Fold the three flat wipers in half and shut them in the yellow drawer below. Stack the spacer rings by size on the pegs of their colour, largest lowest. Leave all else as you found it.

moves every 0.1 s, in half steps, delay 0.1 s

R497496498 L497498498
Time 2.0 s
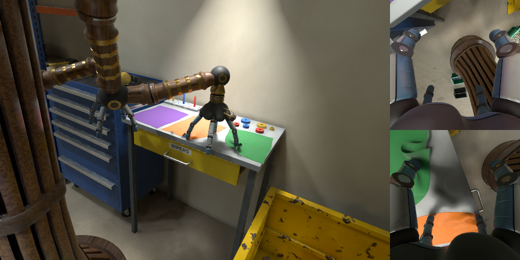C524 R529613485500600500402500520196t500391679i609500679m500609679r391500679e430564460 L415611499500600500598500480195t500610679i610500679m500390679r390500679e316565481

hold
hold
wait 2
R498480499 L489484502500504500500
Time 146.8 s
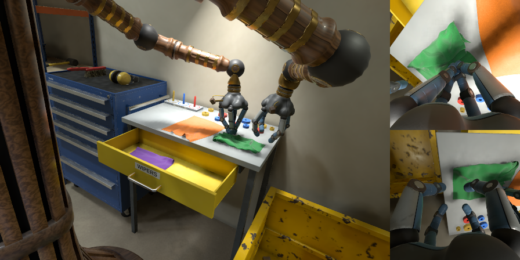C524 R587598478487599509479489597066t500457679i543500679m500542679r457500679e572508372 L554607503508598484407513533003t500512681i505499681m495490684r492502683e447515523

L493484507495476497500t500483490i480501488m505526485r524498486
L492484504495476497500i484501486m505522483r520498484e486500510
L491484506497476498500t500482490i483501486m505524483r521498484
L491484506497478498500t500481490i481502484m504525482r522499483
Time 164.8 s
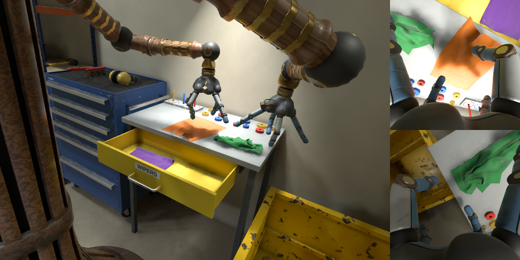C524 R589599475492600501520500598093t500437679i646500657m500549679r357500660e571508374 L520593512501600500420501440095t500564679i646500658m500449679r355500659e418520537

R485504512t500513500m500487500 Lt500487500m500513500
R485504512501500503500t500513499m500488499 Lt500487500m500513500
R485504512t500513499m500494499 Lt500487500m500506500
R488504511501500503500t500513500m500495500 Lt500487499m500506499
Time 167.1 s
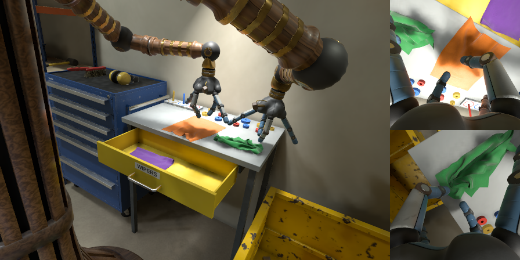C524 R582603483486599503520500598042t500469679i645500658m500530679r354500657e568512381 L520593512501600500420501440043t500532679i646500657m500469679r357500660e418520537

R504518498500496500500
R507524497500496500500
R504526498500496500500e493506517
R501526498e493506517
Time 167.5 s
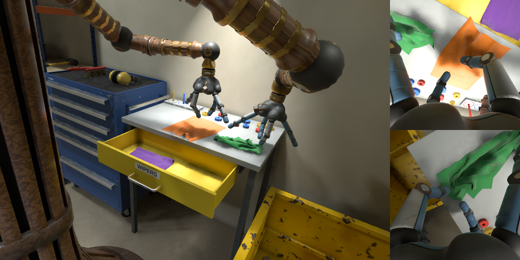C524 R584607483486599502517500599042t500469679i645500658m500530679r354500657e567513382 L520593512501600500420501440043t500532679i646500657m500469679r357500660e418520537

R498520499e492508516
R497514498501500498500e493506510
R496508499
hold
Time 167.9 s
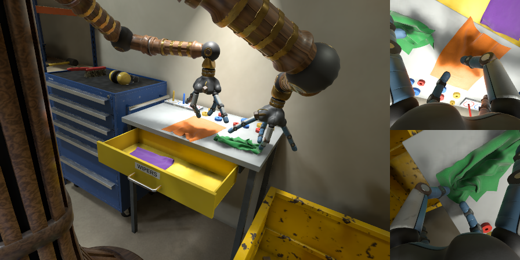C524 R584612482486599502516500599042t500469679i645500658m500530679r354500657e566515383 L520593512501600500420501440043t500532679i646500657m500469679r357500660e418520537

R498498499
hold
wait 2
R496502499
R496504499
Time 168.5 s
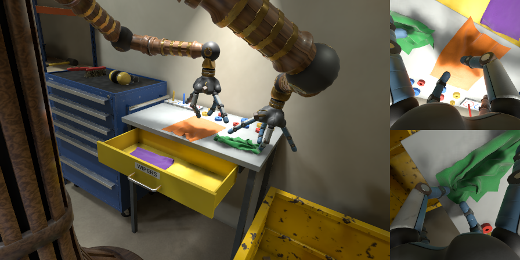C524 R584613482486599502516500599042t500469679i645500658m500530679r354500657e566515383 L520593512501600500420501440043t500532679i646500657m500469679r357500660e418520537

hold
R498502499
hold
R496502499
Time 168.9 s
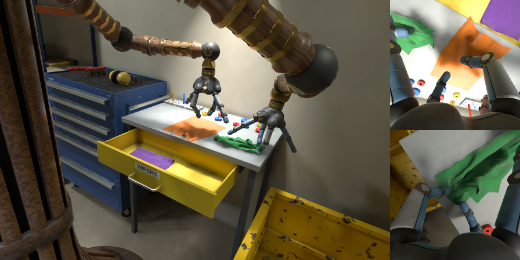C524 R584614482486599502516500599042t500469679i645500658m500530679r354500657e566515384 L520593512501600500420501440043t500532679i646500657m500469679r357500660e418520537

R496502499
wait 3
Rt500505500m500495500
R496504499
Rt500506500m500495500
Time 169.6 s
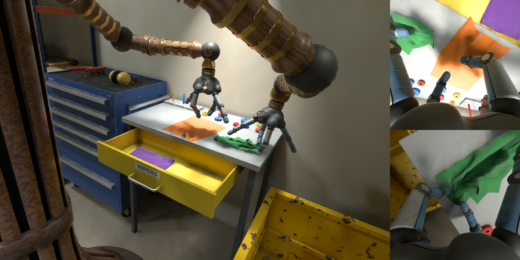C524 R584614483486599502516500599040t500470679i645500658m500530679r354500657e566515384 L520593512501600500420501440043t500532679i646500657m500469679r357500660e418520537

R497502498t500506499m500494499
Rt500506500m500499500
Rt500506500
R497502498t500505500
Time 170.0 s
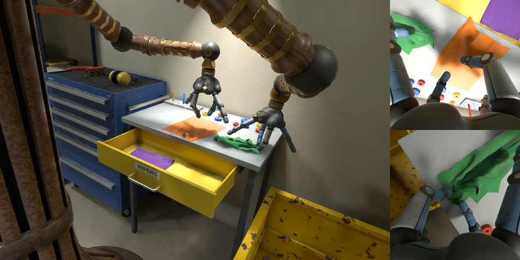C524 R584614483486599503516500599030t500477679i645500658m500527679r354500657e566516384 L520593512501600500420501440043t500532679i646500657m500469679r357500660e418520537

Rt500506499
Rt500507499
Rt500507499
R498502499t500506500
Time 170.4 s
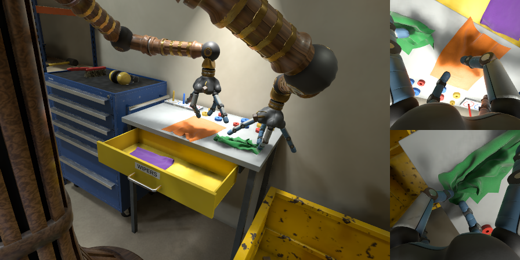C524 R584614483486599502516500599024t500483679i645500658m500527679r354500657e566516384 L520593512501600500420501440043t500532679i646500657m500469679r357500660e418520537

Rt500506500
Rt500506499
Rt500507499
Rt500507499
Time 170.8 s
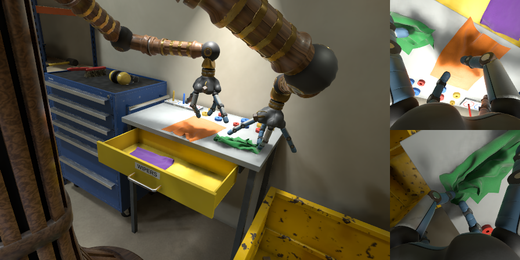C524 R584614482486599502516500599019t500489680i645500658m500527679r354500657e566515384 L520593512501600500420501440043t500532679i646500657m500469679r357500660e418520537

Rt500507499
Rt500508499
R497502501t500512494i498500502m500486493r503500503
Rt500519487i493500506m500472485r507500506
